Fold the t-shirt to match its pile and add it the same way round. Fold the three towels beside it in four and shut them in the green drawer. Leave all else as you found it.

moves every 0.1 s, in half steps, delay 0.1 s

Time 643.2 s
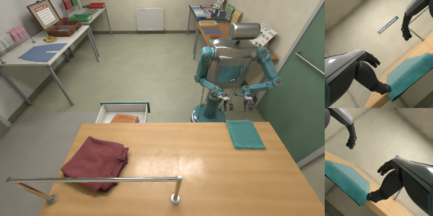C546 R638730465514562423511421439073t515503624i521591626m504591625e592729579 L678730465486562423511579561073t515497624i521409626m504409626e759707531

Re428496456 L500500500
Re426492448
R500508500498500500500t500499500i500501500m500501500e442492456 L500508500498500500500t500501500i500499500
R504524500492500498500e484498490 L500524502492498502500
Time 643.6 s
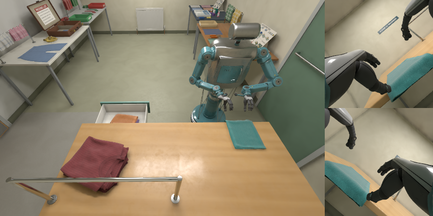C546 R638730465514561422511421440073t515503624i521591626m504591625e578728569 L678730464486562423510579561073t515497624i521409626m504409626e759707531

R506540500486500498500t500498500i500502500e518504516 L500538502486498502500t500502500m500499500
R508548500484500498500m500501500e524504514 L502544502484500502500
R508550498484500496500t500498500m500502500 L502548500482500502500t500502500i500498500m500498500
R510550494482500496500i500501500 L504552496480500504500
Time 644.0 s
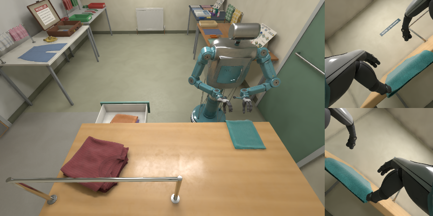C546 R639738464515553417510415448076t515501624i521592626m504592625e581729571 L679738464486553417509585553076t515499624i521408626m504408626e755711534

R508550488478500496500t500498500i500502500 L504550490478500504500t500502500m500498500
R506546484476500496500m500501500 L506546484478500504500
R504536478480498496500 L506538476480500504500
R504524470488498496500 L504526470488500502500
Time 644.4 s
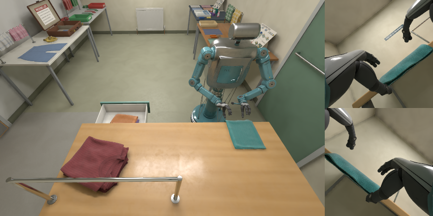C546 R641747462516540410507408460079t515499624i521594626m504594625e580729562 L680747462485540410507592540079t515501624i521407626m504406626e749715535

R502514464494500498500 L502516464494500500500
R502510458 L502510456
R500506454t501501500 L500506454t501499500i500499500e480494474
R500502456t501505501i500498500m500498500 L500502458t501494501i500502500m500501500
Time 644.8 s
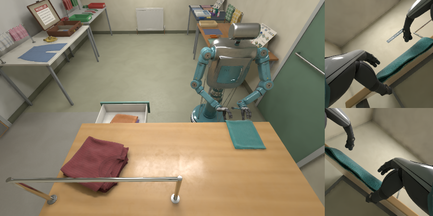C546 R642751453517534407506406467080t515499624i521594626m504594625e585728550 L680751453484534407506594533080t515501624i521406626m504406626e742716530

R500500464t501500500i500501500m500500499 L500498464t501500500i500499500m500500499
R500498474t500504500i500498500m500498500 L500498472t500496500i500502500m500501499
R500498482t500499500i500500499m500501500 L500498482t500502500i500499500
R500500490t500499500i500499500 L500500492
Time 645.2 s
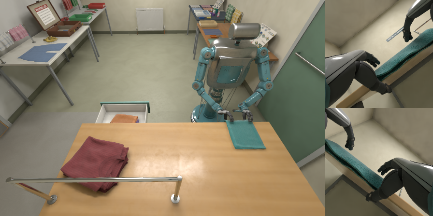C546 R642751446517534408506406466077t515501625i521594626m504593625e586727546 L680751446484534407506594534077t515498625i521406626m504407625e740715528

Rm500501500 Lt500502500
hold
hold
R498498500t500499500i500501500 L500498500t500498500i500502500m500501501
R498496500t500503500i500498500m500498500 L500496500i500501500m500502500
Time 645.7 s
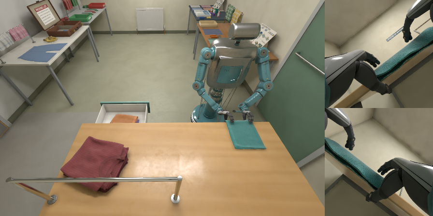C546 R642751445517534408506406466078t515501625i521593626m504594625e587727545 L680751445484534407506594534078t515499625i521406626m504407625e740715527

R498494502t500501500i500499500 L500494500t500500499i500500499m500503500
R500494502t500503500i500496500m500495500 L502492502t500497500i500503500m500505500
R500494506t500503500i500496500m500495500 L502492506t500497500i500504500m500505501
R500492510t500506500i500494500m500495500 L500492510t500495500i500507500m500505500
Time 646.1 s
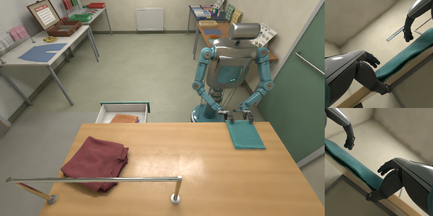C546 R641749445517534408506406466073t515503625i521591626m504590625e586727546 L680749446484534407506594534073t515497624i521408625m504411625e741715527

R500492516t500509500i500496500m500495500 L500494516i500504500m500505500
R500494518t500505500i500494500m500493500 L500494518t500494500i500505500m500505500
R498494518t500508500m500495500 L500494518t500491500i500505500m500505500
R498490516t500505500i500494500m500493500 L500492518t500494500i500507500m500505500
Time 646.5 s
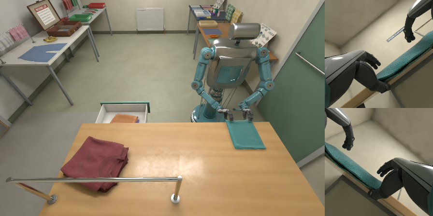C546 R641748449517535408506406466059t515510625i521584626m504583625e585727549 L680748449484534407506594534061t515492625i521415626m504417625e743715529

R500490514t500509500i500491500 L500490514t500491500i500510500m500505500
R500490512t500504500i500493500m500493500 L502488512t500495500i500506500m500507500
R500490508t500508500i500495500 L502488508t500490500i500505500
R498490506i500494500m500493500 L500490506t500495500i500506500m500505500
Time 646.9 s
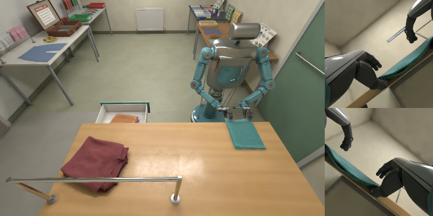C546 R641746452517534408506406466044t516517625i521576626m504576625e583728552 L680745452484534407506594534044t516483625i521424626m504424625e746714530

R498494500i500494500 L500496500t500495500m500505500
R500498494t499505500i500494500m500495500 L500498494t499496500i500506500m500505500
R500500490t499505500i500494500m500495500 L500500490t499496500i500506500m500505500
R500502490t500505500m500495500e506500496 L500500490t500495500m500505500
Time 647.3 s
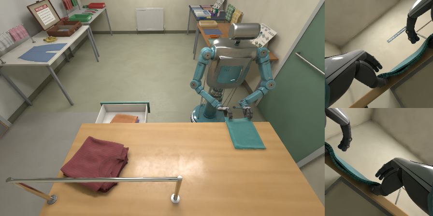C546 R641745451517534408506406466031t515524625i521569626m504570625e582728552 L680744452484534407506594534031t515477625i521430626m504430625e746714530

Rt500506499i500495499m500498500e506500498 L500500492t500498500i500502500m500501500
Rt501511497i500492498m500496499 Lt501491498i500506498m500503499
Rt500501500i500499500m500499500 Lt500498500i500502500m500501500
Lt500494498i500505499m500503499
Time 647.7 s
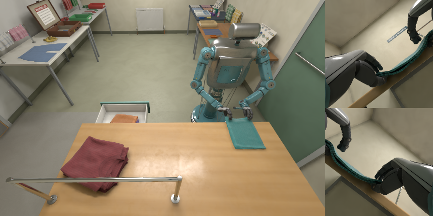C546 R641745450517534408506406466016t516532623i521562625m504565625e583728552 L680745450484534407506594534021t516471624i521436625m504434625e746714529

Ri500504501 Lt500502500i500498500m500499500
Lt500502500i501498500m500500501
Rt500499500 Lm500499501
hold
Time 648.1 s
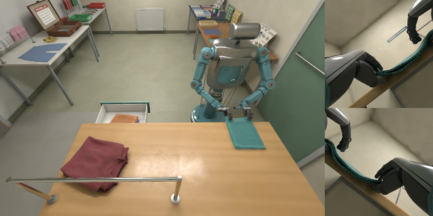C546 R641745450517534408506406466022t515528625i521565626m504565625e583728552 L680745450484534407506594534022t515471624i521435625m504434626e746714529

Rt500501500i500499500 Li500499501m500501500
Ri500498500m500498500 L500502500t500499500i499500500m500502499
R500502500i500499500m500499500 Lt500494499i499503499m500503499
R500504500t500502500i500499500 L500504502t500496501i500505500m500504500
R502504500t500507498i500496499m500499499 L500506502t500501500i500499500m500499500
R502504500t500503500i500497500m500497500 L500506502500500502500t500497499i500503499m500502499
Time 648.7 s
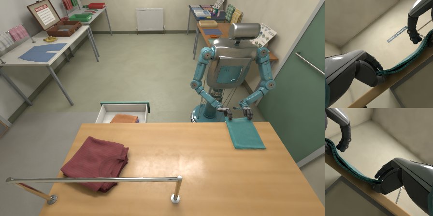C546 R641745450517534408506406466020t515530625i521564626m504564625e583728551 L680745451484534407506594534016t515468624i521437625m504437625e745714530

R500504500500498500500t500503499i500498499m500499500 L500504502t500498500i500502500m500503500
Rt501508497i500495498m500497499 Lt500496499i500503500m500502500
Rt500501500i500498500m500497500 L500502500t501490497i500506498m500503499
Rt500504499i500497500m500498500 Lt502482494i500512496m500506498
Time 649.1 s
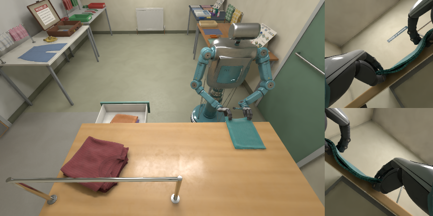C546 R641746450518534408506406466011t515535623i521560624m504562625e583728551 L680746451484534407505594534012t515466624i521439625m504439625e745714530

Rt501509497i500494498m500497499
Rt502516494i500490496m500495498
Rt501515495i499490497 Lt501487495i499510497m501503499
Ri499491497 Lt501486495m501503499
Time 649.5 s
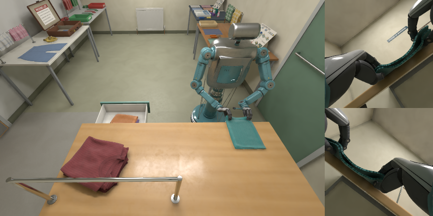C546 R641746450518534408506406466003t516540622i521557624m504559624e583728551 L680746451484534407505594534002t517460622i522442624m504443624e745714530

Rt501514495i499490497m500496499 Li499511496
Ri500489496 Lm500504499
Rt501515494m500495498 Lt501485494i499512495
Ri500488496 Li499512496m500505498
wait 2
Rt501516494 Li499512495
Rm500495498 Lt501484494
Ri498488495
R500498500 L500498500
R500492498504502500500 L500492498504498498500i499513495
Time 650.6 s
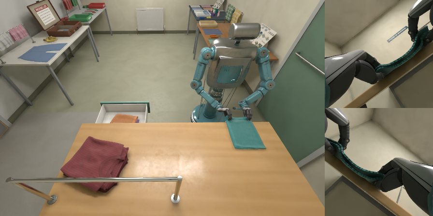C546 R641746450518534408506406466001t516541623i521557625m504557624e583728551 L680746451484534407505594534001t517459623i522443625m504444624e745714530

R500486498508502500500 L500484498508498498500m500505498
R502476500510502502500 L500474498512500498500
R500470500514502502500 L500468498514500498500e526482492
R500466500516502502500t502516493 L500464498516498498500e526480492
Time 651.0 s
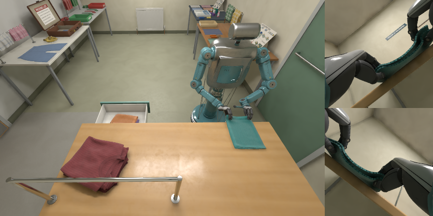C546 R641742450516540410507408460001t516540623i520557625m504556624e583728554 L681742451485541410506591540001t517460623i522443625m504445624e748713530

R500464500516502504500e518506530 L500464500516498496500e524482494
R500462500514502504500e512504518 L500462500514498496500
R500460500512502502500e502502506 L500462500512500498500
R498462498512500502500e492498494 L500462500512500498500
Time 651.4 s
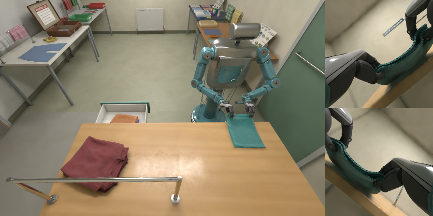C546 R641735450514551415508414450001t516540623i520556625m504556624e586729559 L681735451488551415508586550001t517460623i522443625m504445624e753709528

R498464498512500502500e488496486 L500462498512500498500t500483493
R500464500510500502500 L498464500512500498500
R502464500510500502500 L498464500510500498500
R500464500512500502500 L500462498510500498500
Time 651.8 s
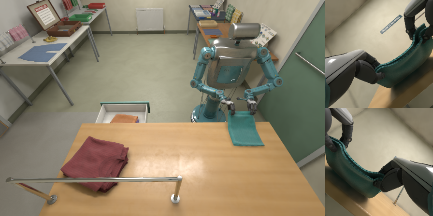C546 R641727450513558419509418443001t516540623i520556625m504556624e584729557 L680727451488559420509581558001t517460623i522443625m504445624e757705527

R500462500512500502500 L502464500512500498500
R500462500512500502500 L500462500512500498500
R500464500512500502500 L500462500510500500500
R500464500512500502500 L500462500510500498500e506476480
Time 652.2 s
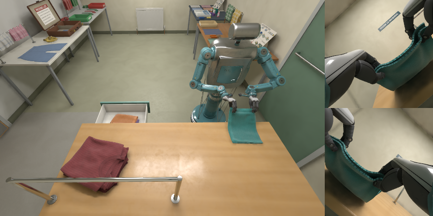C546 R641719450512565425510424436001t516540623i520556625m504556624e581727551 L680719451489565425510576565001t517460623i522443625m504445624e759702524

R500462500512500502500 L500464500512500498500
R500462500512500502500 L500464500512500498500
R500464500510500502500 L500462500510500498500
R502462500508500502500e500486464 L500460500508500498500
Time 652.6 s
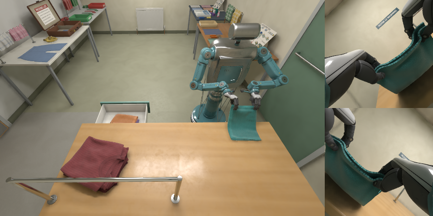C546 R641711451511571431511430430001t516540623i520556625m504556624e580725544 L681712451490571431511570571001t517460623i522443625m504446624e760697521

R500458500508500500500 L500458500508500500500
R500456500508500500500 L498456500508500500500
R500454502508500502500 L500456500508500498500
R500452502508500502500 L500452500506500498500e498470478
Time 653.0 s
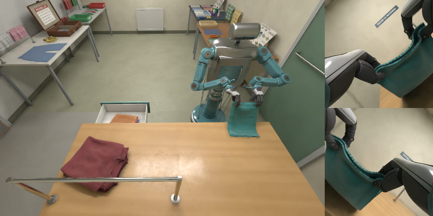C546 R641703451511575435512434426001t516540623i520556625m504556624e581722536 L680702451490576435511565575001t517460623i522443625m504446624e760692517

R500452500506500502500 L500452502506500498500m500504498e498468476
R500452500506500500500 L498452502508500500500e496470478
R500454502508500500500e512476458 L500454500508500500500
R500454502508500502500e502466450 L500454502508500498500
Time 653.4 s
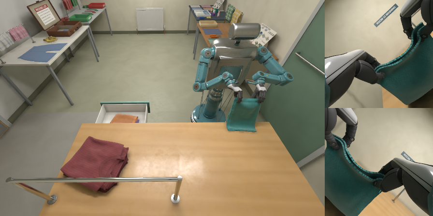C546 R641691451510579440512439422001t516540623i520556625m504556624e585717525 L680691452491579440512561579000t517460623i522444625m504446624e759685512

R500456502508500502500e498462450 L500456502508500498500
R500460502508500502500e500464456 L498460502506500500500
R500464504508500500500e500464458 L500464502506500500500
R500468504508500500500e500466462 L500468504508500498500
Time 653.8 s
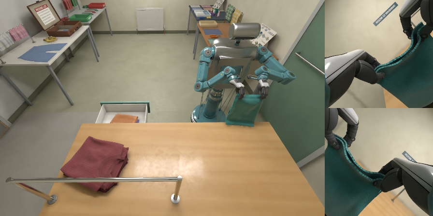C546 R641684452509582444513443419001t516540623i520556625m504556624e585711518 L680683452491582444512557581000t517460623i522444625m504446624e758680509

R500472502506500502500e500468468 L500472504508500498500
R500478504506500502500e500470472 L500478504508500498500
R500484506508500502500e496474478 L500484506506500498500
R500494510508500500500e494480484 L500494510506500500500
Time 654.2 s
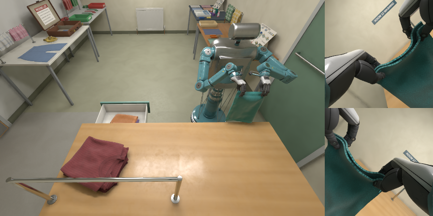C546 R641678453508585448514447416001t516540623i520556625m504556624e585704511 L680678453493585449513552584000t517460623i522444625m504446624e756676506

R500504514508500500500e492490492 L500504514506500500500
R500516520506500502500 L500518518508498498500
R500526516506500502500 L500526516508498498500
R500532502506500500500 L500530504506500500500
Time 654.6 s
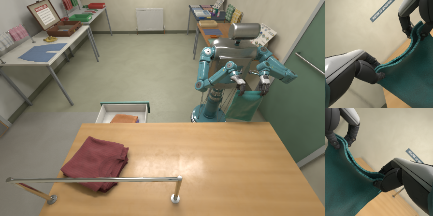C546 R641680457508588453514452413001t516540623i520556625m504556624e584702509 L680680457494588453513548587000t517460623i522444625m504446624e756675505

R500532488506500500500 L500532490504500500500
R500530480506500502500 L500530480504500498500
R500524476 L500524474504500498500
R500518474504500500500 L500518472504500500500
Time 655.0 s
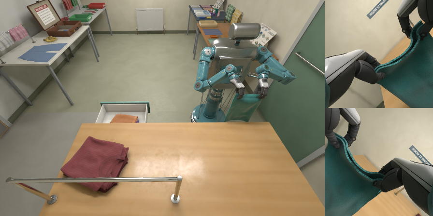C546 R641687454507590456514456412001t516540623i520556625m504556624e583704511 L680687454494590456513544589000t517460623i522444625m504446624e756678506

R500514470504500500500 L500514470504500500500
R500510466504500500500 L500510468504500500500
R500508466504500500500 L500508466504500500500
R500506464 L500508464504500500500
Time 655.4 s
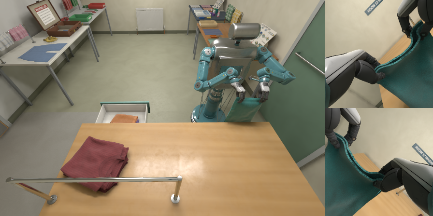C546 R641690447507591459514459410001t515540623i520556624m504555623e583704511 L680690448494591459513541590000t517460623i522444625m504446624e755679506

R500506462502500500500 L500508462
R500508462504500502500 L502508462502500500500
R500510464 L502508464504500500500e494490494
R500510466502500500500 L500510466
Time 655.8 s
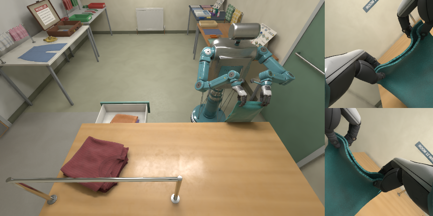C546 R641692439506592462515461409001t515540623i520556624m504555623e584702509 L681692440494592461513539591000t517460623i522444625m504446624e753679505

R500510466504500500500 L500510466502502498500
R500512468 L500514468
R500514468 L500514468502500500500
R500516470t502517493 L500516470
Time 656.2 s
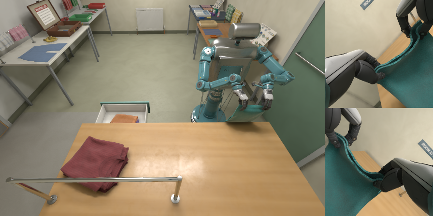C546 R641695431506593464515463408001t515540623i520556624m504555623e586700507 L681695432495593464514537592000t517460623i522444625m504446624e750678503

R500516470502500500500 L500516470502500500500
R500518470e498490492 L502518470
R500520470e488484488 L502520470
R500522470502500500500e488482488 L500522470502500500500
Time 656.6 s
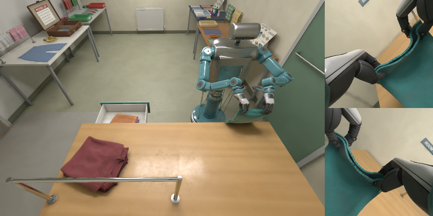C546 R641698426506593465515464408001t515540623i520556624m504555623e586699506 L681698426495593465514536592000t517460623i522444625m504446624e748679503

R500520472e496486492 L500520472
R500518476 L500518474
R500516478500500500500 L500518478
R500514482 L500514484
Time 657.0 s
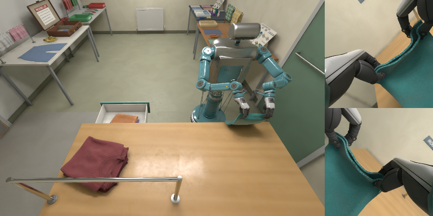C546 R641702420506594466515465408001t515540623i520556624m504555623e585696504 L681703420495594466514535593000t517460623i522444625m504446624e746680502

R500510488 L500510488502500500500
hold
hold
hold
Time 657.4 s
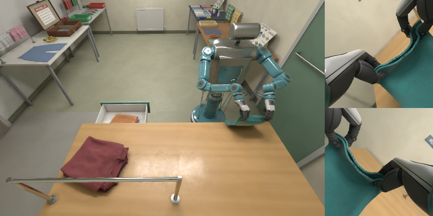C546 R641704418506594465515465408001t515540623i520556624m504555623e586696504 L681704418495594466514534593000t517460623i522444625m504446624e744680501

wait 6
R500504496 L500502496
R500508490 L500506492
R500510486 L500510486
R500512484 L500512484
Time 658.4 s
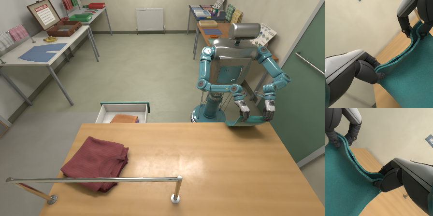C546 R641705416506594466515465408001t515540623i520556624m504555623e587696504 L681705417495594466514534593000t517460623i522444625m504446624e744680501

R500516482502500500500 L502514482498500500500
R502516480 L502516480
R502516480 L502518480
R500516480 L500518480
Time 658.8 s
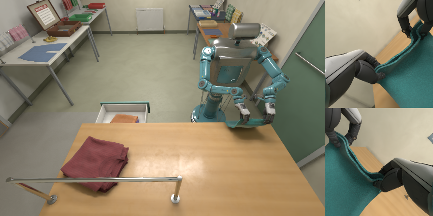C546 R641709412506594466515466407001t515540623i520556624m504555623e588695503 L681708413495594466514535593000t517460623i522444625m504446624e742681501

R498516480 L500516480
R500518480 L500516480
R500518480 L500518480
R500518480 L500518480
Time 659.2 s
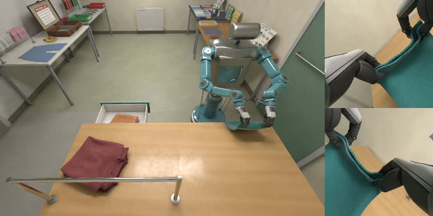C546 R641713407506594466515466407001t515540623i520556624m504555623e591694502 L681713408495594466514535593000t517460623i522444625m504446624e738682500

R500518482 L502518480
R500518482 L500518480498500500500
R500518480 L500518482
R500518480498500500500 L502518482e486496496
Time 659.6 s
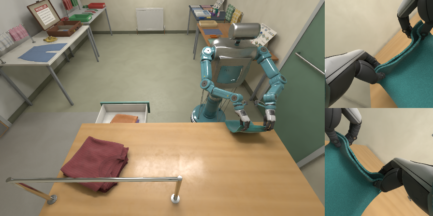C546 R641717403506594466515466407001t515540623i520556624m504555623e594693501 L681716403495594465514535593000t517460623i522444625m504446624e734683499

R500518482 L500518480498500500500e486496494
R500518482498500500500 L500518480
R500520480498500500500 L500518482498500500500
R500518482 L500516482496500500500
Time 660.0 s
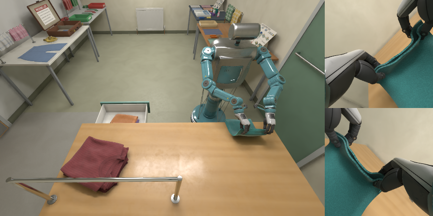C546 R641721400506594465515465408001t515540623i520556624m504555623e596692501 L681720400495593464514536592000t517460623i522444625m504446624e732682498

R500516484498500500500 L502518484
R500516486 L500516486
R500514488498500500500 L500514488
R500510492 L500510490498500500500
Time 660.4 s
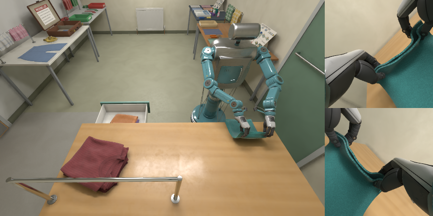C546 R641724396506593464515464408001t515540623i520556624m504555623e599690500 L681724396495593463514537592000t517460623i522444625m504446624e728683497

R500504496
hold
hold
hold
R500498504498500500500 L500498504498500500500
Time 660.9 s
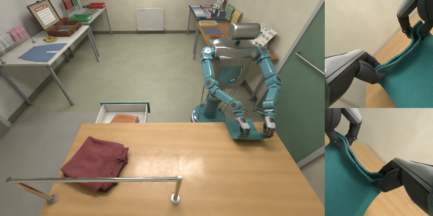C546 R641725395506593464515463408001t515540623i520556624m504555623e600689499 L681725395495592462514538591000t517460623i522444625m504446624e726683497

R500498510496500500500 L500498510496500500500
R500498516492500498500 L502498516494500502500
R500496520492500498500 L500498520494500502500
R498496522490500498500 L500496522492500502500
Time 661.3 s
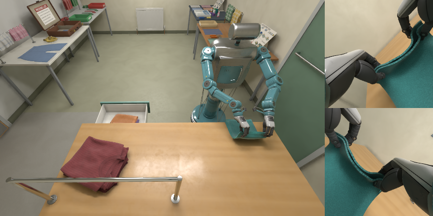C546 R641724398507591459515459410001t515540623i520556624m504555623e597695502 L681724398494591459514542590000t517460623i522444625m504446624e730686499

R498496524490500498500 L498496524490500502500
R500496524490500498500m501496499 L500496526490500502500
R500494524488500498500 L500498526490500502500
R500496526488500500500e478524522 L500498526490500502500
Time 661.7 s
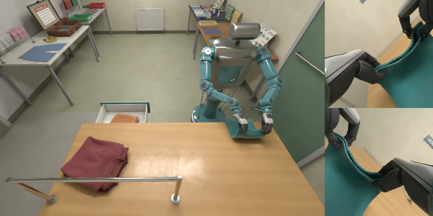C546 R641723403508587452514451414001t516540623i520556625m504555624e592701507 L681723404493587452513549586000t517460623i522444625m504446624e736691503

R500498526490500498500 L500498524490500502500
R500498524490500498500 L500498524492500502500
R500498524490500498500 L500498526492500500500e520512514
R500498526492500500500 L500496526492500500500
